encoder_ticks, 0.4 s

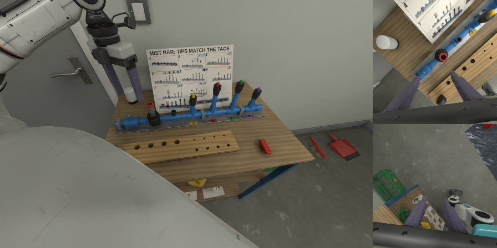R joints 104 85 -78 122 -75 110 -46, 320 -384 193, 1 0 -100, -100 7 -1, 45. L joints 118 85 -94 113 102 -110 36, 342 426 196, 0 -1 -100, 12 -99 1, 88. Torso joints 362. Base. Head 33 49. Camera 135 42 468, 55 36 -75, 55 -84 0
3231,3020,1156,3441,1196,3304,1525,45,3387,3019,976,3333,3210,791,2462,88,362,0,0,2048,2425,2605

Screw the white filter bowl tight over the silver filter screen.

3231,3019,1156,3441,1196,3305,1526,45,3327,3000,963,3137,3119,836,2406,80,362,0,0,2048,2424,2605
